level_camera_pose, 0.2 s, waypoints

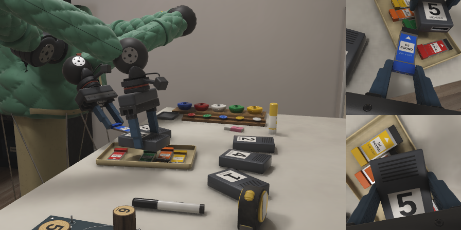R -65 277 920, 18 98 -10, -46 0 -89, 69. L -169 270 1059, 57 66 -49, -65 0 -76, 33. Camera 336, 0 23 97, 100 0 0
R484569480518598490454500411069 L458567515557566451435500424033

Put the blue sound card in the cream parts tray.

R476569466520598494468500405058 L461568512548566441422500437022
